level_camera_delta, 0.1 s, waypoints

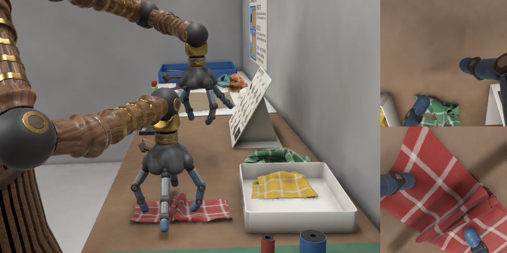R -75 503 1074, 0 100 0, 100 0 -6, 110, tips 0 -68 179, 137 0 165, 0 61 179, -138 0 165. L 17 358 1468, 1 100 -1, -61 1 79, 70, tips 0 45 179, 146 0 158, 0 -45 179, -146 0 157. Base. Camera 522, -1 26 97, 100 4 0

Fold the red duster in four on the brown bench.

R500503499500499500488t500508498i492500505m500495499r508500506 L500500500500502500499t500500500i500500500m500500500r500500500 B500500500
